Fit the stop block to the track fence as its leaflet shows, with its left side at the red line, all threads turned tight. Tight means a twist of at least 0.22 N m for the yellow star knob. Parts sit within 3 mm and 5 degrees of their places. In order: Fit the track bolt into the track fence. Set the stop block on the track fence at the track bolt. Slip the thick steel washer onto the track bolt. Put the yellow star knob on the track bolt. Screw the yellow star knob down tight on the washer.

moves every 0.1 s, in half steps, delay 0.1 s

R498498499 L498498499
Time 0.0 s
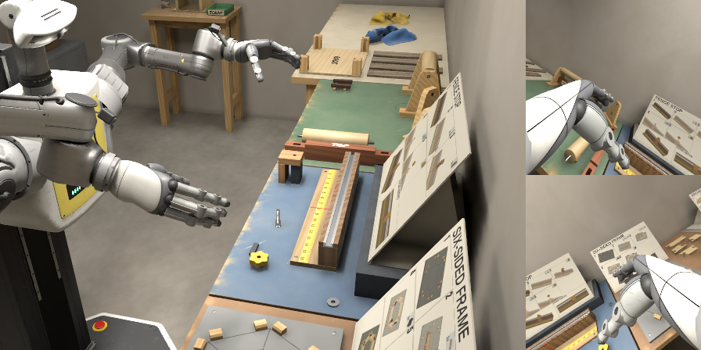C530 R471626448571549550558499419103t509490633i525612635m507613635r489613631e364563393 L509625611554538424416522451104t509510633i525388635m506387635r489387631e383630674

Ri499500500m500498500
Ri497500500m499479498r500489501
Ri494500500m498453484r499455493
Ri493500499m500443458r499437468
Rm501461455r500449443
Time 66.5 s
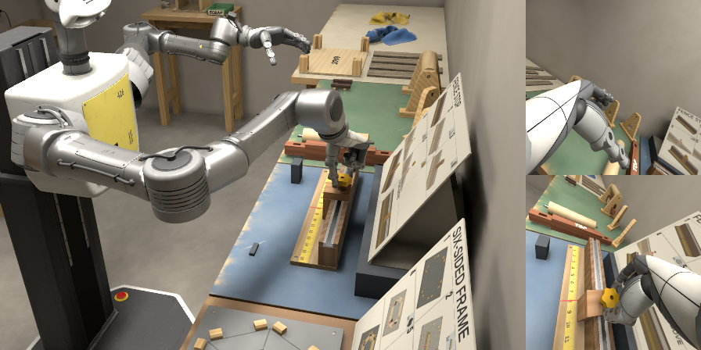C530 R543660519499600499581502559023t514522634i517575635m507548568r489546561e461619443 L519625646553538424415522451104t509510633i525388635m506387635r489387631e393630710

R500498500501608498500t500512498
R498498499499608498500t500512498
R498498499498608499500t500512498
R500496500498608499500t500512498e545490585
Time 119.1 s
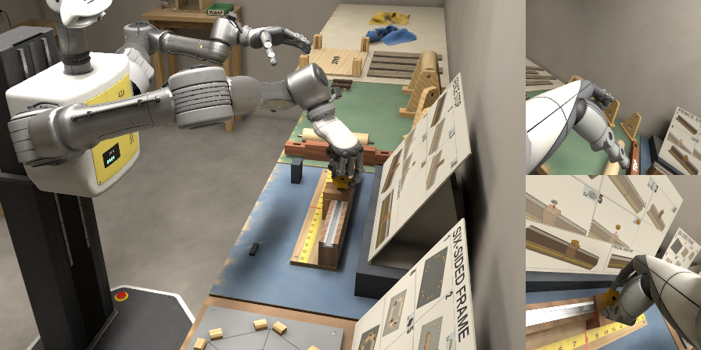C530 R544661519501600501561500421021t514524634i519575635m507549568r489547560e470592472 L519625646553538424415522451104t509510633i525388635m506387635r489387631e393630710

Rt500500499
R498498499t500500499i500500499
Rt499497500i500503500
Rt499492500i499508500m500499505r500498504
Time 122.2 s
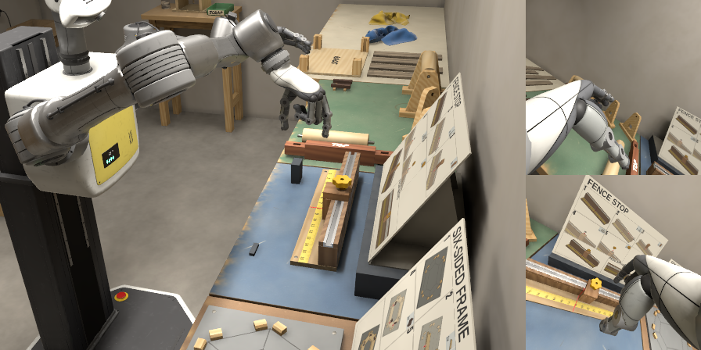C530 R521631524500600500588500452053t511503634i516599635m507547580r489543571e455574458 L519625646553538424416522451104t509510633i525388635m506387635r489387631e393630710

R498498499500500500500
hold
hold
hold
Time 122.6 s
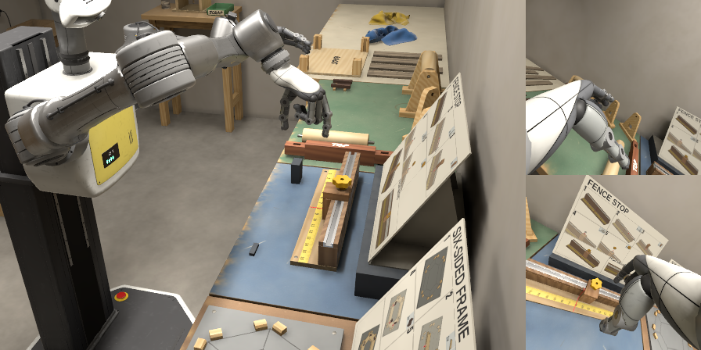C530 R521631524500600500588500452053t511503634i516599635m507547580r489543571e455574458 L519625646553538424416522451104t509510633i525388635m506387635r489387631e393630710

hold
hold
hold
hold
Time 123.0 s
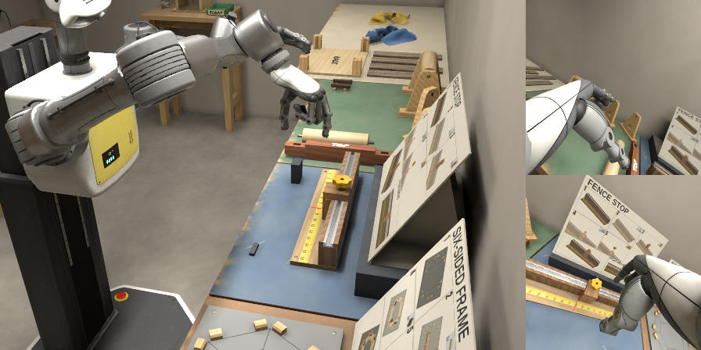C530 R521631524500600500588500452053t511503634i516599635m507547580r489543571e455574458 L519625646553538424416522451104t509510633i525388635m506387635r489387631e393630710

hold
hold
hold
hold
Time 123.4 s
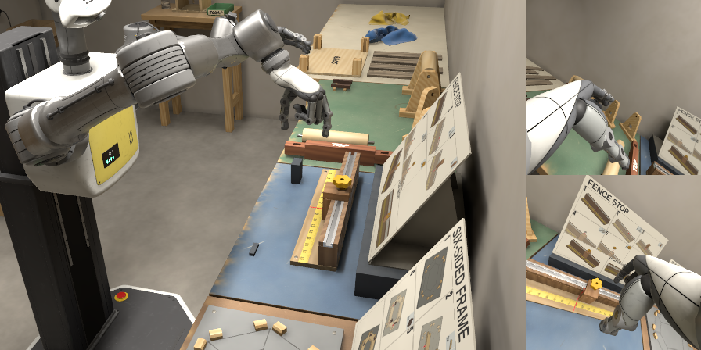C530 R521631524500600500588500452053t511503634i516599635m507547580r489543571e455574458 L519625646553538424416522451104t509510633i525388635m506387635r489387631e393630710

done
